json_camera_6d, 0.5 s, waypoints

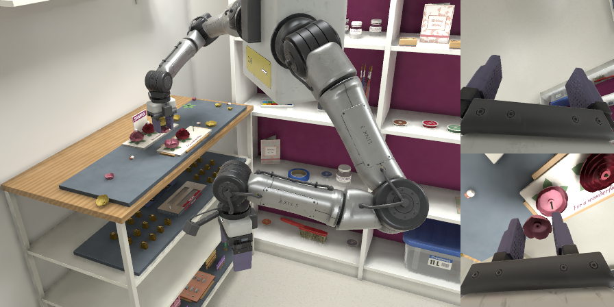R -244 -97 1613, 3 89 45, 78 -30 55, 41. L 12 214 980, 4 89 45, -27 -42 87, 94. Base. Camera 742, -4 -89 -45
{"right": {"position": [-0.244, -0.097, 1.613], "rotation": [-0.626, -0.333, 0.705, 0.779, -0.302, 0.550], "gripper": 0.041}, "left": {"position": [0.012, 0.214, 0.980], "rotation": [-0.963, 0.152, -0.221, -0.265, -0.423, 0.866], "gripper": 0.094}, "base": [0.000, 0.000, 0.000]}

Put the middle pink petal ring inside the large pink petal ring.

{"right": {"position": [-0.224, -0.101, 1.627], "rotation": [-0.644, -0.323, 0.693, 0.764, -0.310, 0.565], "gripper": 0.041}, "left": {"position": [0.012, 0.214, 0.980], "rotation": [-0.963, 0.151, -0.221, -0.265, -0.422, 0.867], "gripper": 0.094}, "base": [0.000, 0.000, 0.000]}
